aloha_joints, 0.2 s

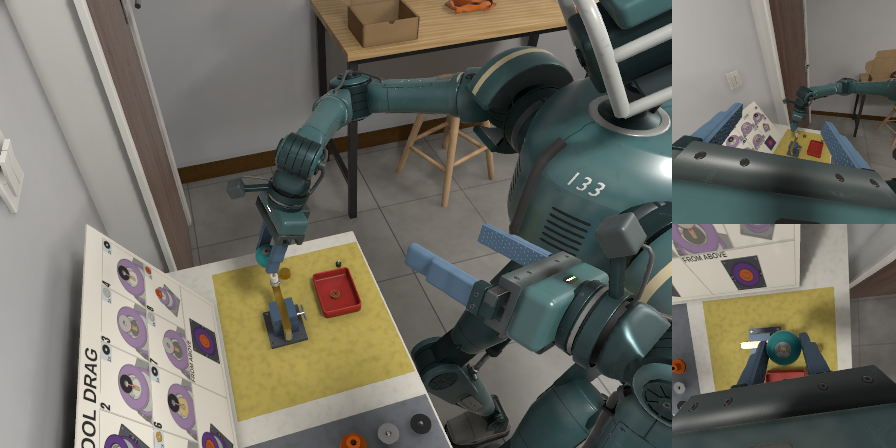R joints 72 43 -67 106 -117 90 51, 518 -174 139, 35 4 -93, 13 -99 0, 43. L joints 52 26 17 128 -84 94 -18, 368 173 461, 42 -90 -11, -86 -35 -38, 110. Torso joints 344. Base. Camera 577 486 841, -19 -69 -69, -96 29 -2
[0.911, 0.456, 0.293, 2.235, -1.466, 1.647, -0.314, 1.00, 1.249, 0.748, -1.177, 1.856, -2.037, 1.571, 0.882, 0.39, 0.344, 0.000, 0.000, 0.000]

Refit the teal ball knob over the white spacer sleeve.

[0.912, 0.456, 0.293, 2.236, -1.467, 1.647, -0.313, 1.00, 1.221, 0.773, -1.184, 1.882, -2.053, 1.554, 0.896, 0.34, 0.344, 0.000, 0.000, 0.000]
